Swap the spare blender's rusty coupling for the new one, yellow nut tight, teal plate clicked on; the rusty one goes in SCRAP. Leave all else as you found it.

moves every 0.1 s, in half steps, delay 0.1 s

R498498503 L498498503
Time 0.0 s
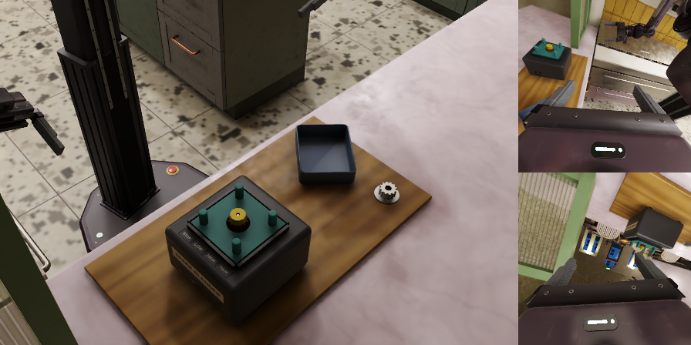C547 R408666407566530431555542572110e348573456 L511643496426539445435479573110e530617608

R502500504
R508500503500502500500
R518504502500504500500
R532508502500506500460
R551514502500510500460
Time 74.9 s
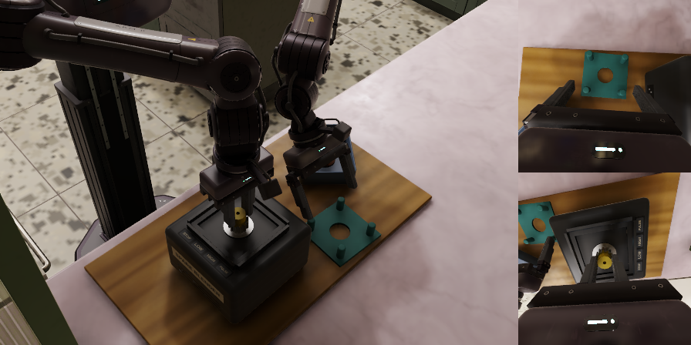C547 R493686394500600500422500437035e422597399 L537708420534585460424500435110e537615512

hold
R496498502
hold
hold
hold
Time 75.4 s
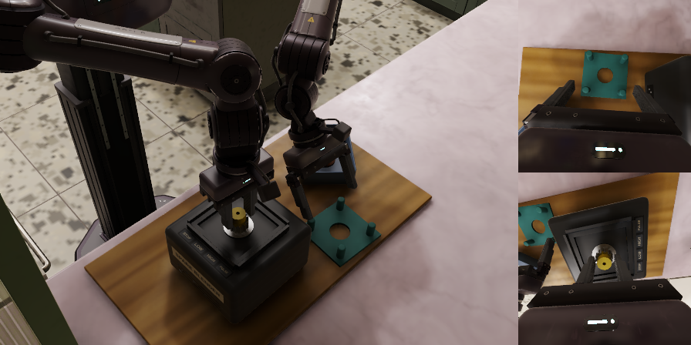C547 R493686394500600500422500438035e422597399 L537707420534585460424500435110e537615512

hold
R498498503500474500500
R498498503500444500500e511488509
R498498503500420500500
R497498501498404499500
R497498501500398500500e512478515
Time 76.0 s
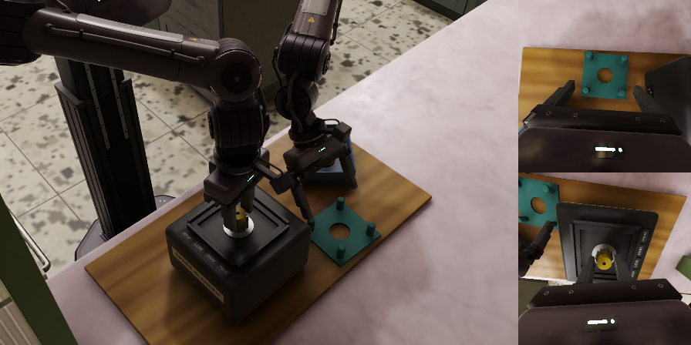C547 R493686394500600500459500409035e422593400 L537707420534585460424500435110e537615512

R497498501500398500500
R497498501500396500500
R496498502500396500500
R498498503500396500500e507496507
R499498502500396500500e509506504
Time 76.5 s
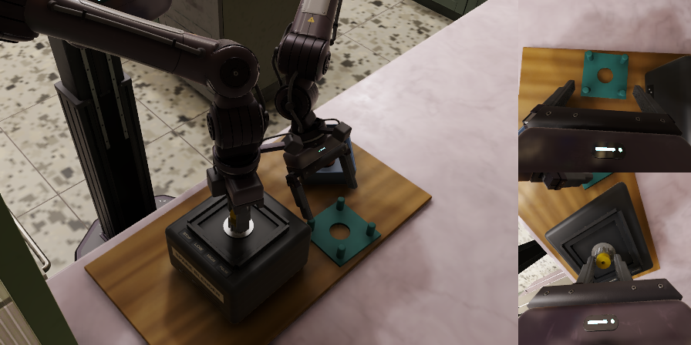C547 R493686394500600500553500415035e423588403 L537708420534585460424500435110e537615512

R497500501500396500500e508506503
R497500501500398500500e506506502
R496498502500398500500e506504502
R498498503500396500500e506506502
R498498503500396500500e506506502
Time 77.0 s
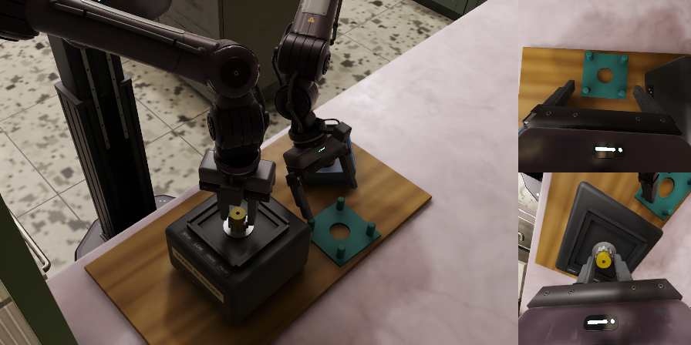C547 R493686394500600500599500487035e423588403 L537707420534585460424500435110e537615512

R497498501500396500500
R497498501500396500500e505502503
R498498503500396500500
R496500502500396500500e506506502
R497498501500396500500e504510498
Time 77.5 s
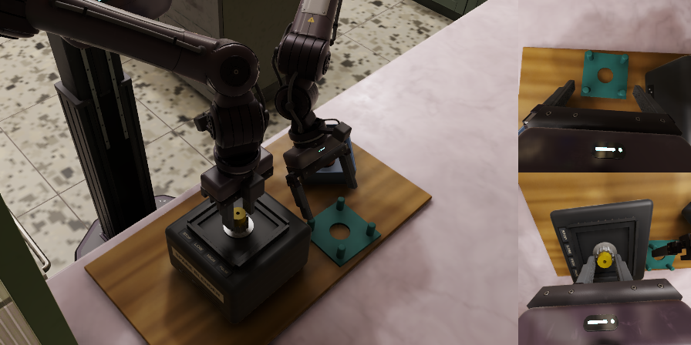C547 R493686394500600500565500576035e424587404 L537708420534585460424500435110e537615512

R496500499500398500500e506506502
R497498501500396500500e507502504
R498498503500396500500e504506501
R498498503500396500500e508504503
R496498502500396500500e509504504
